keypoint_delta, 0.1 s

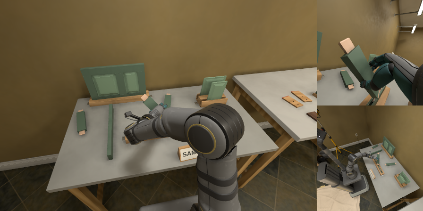R -4 494 506, 3 67 74, 77 -49 40, 38, tips 10 12 104, 20 61 105, 3 64 105. Base. Camera 664, 0 68 74, 100 0 0

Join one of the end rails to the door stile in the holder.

R453502476494470524479494504t508540485i498477493m500483495 B500500500
